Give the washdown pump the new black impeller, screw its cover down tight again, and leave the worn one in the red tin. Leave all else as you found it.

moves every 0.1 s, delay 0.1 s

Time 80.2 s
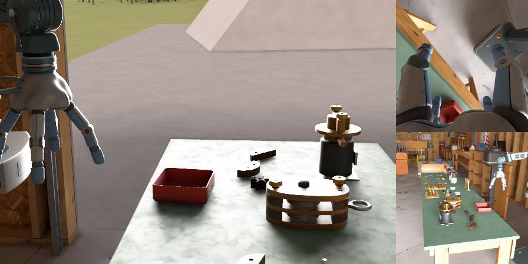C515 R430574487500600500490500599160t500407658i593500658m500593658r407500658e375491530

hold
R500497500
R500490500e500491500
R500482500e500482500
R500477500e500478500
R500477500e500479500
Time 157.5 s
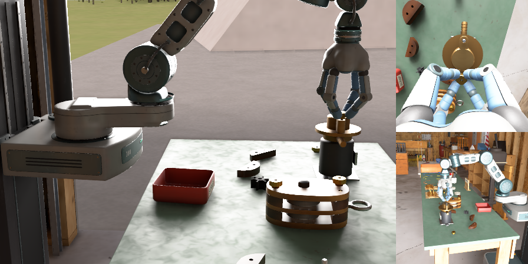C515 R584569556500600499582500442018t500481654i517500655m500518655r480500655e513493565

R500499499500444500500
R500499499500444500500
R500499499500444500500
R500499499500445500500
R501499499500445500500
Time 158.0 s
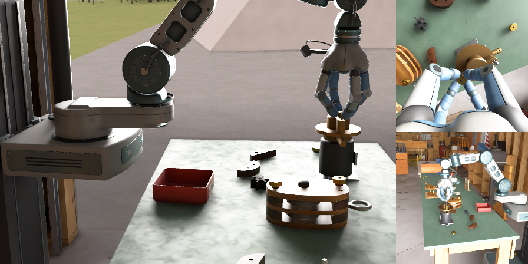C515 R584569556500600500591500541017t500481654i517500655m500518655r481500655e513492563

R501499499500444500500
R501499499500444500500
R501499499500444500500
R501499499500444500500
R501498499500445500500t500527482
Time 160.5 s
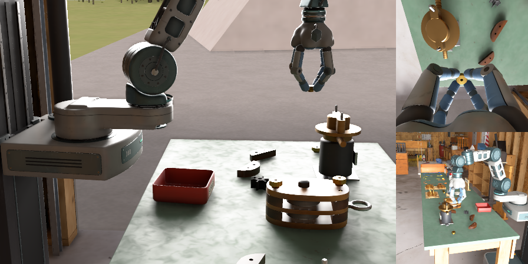C515 R571560600500600499445501584020t500480655i519500655m500519655r480500656e503487579

R483513556500522500500m499492496
R486529545501522500500t500503499m499493496r509500495
R490545532501521500500m499493497
R495556516501521500500i493500497m499493497r509500496
R498560505500521500500m499493497
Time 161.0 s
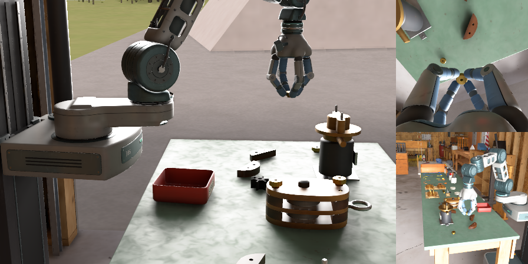C515 R564575624500600499481501598021t500479656i519500655m500519655r480500655e504489592

R500560499500520500500m499493497
R500556498501518499500t500502499m499493497
R500543499501513499500m499493497
R500530499500507500500m499493497
R501519499m499493497
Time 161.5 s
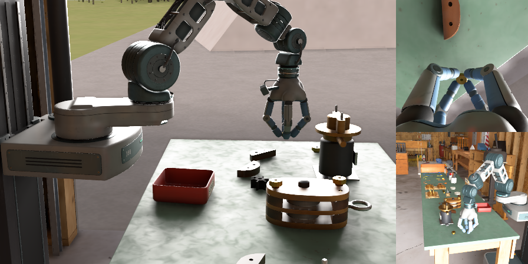C515 R563603624500600500512501599021t500479656i519500655m500520655r480500656e512497597

R501511499m499493497
R500504499m499493497
Rm499493497r508500496
Rm499493497
Rm499493497
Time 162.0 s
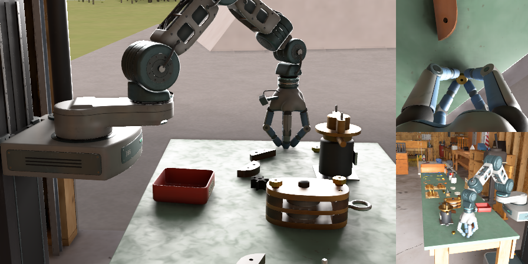C515 R564607624500600499513501599021t500479656i519500655m500519655r480500655e513498597

R500502499i494500497m499495498r506500497
Rt500501500i498500499m500498499r502500499
R500501499t500499500i501500500m500501500r499500500
Rt500496500i503500500m500503500r497500500
Rt500495500i505500500m500505500r495500500
Rt500481501i520500501m500520501r480500501
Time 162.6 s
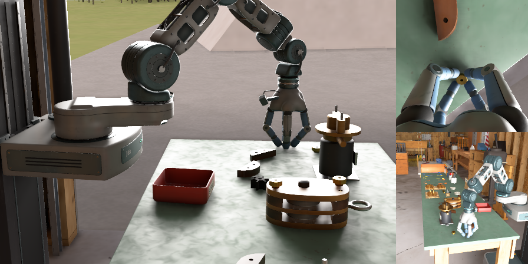C515 R564607624500600499513501599025t500477656i521500655m500521655r478500655e513498597

Rt500477502i520500502m500523502r476500502
Rt500477501i518500502m500522502r475500501
Rt500485500i512500501m500516501r482500500
Rt500494500i509500501m500511501r488500500
R500501500500500500500t500504501i508500501m500508501r501500501
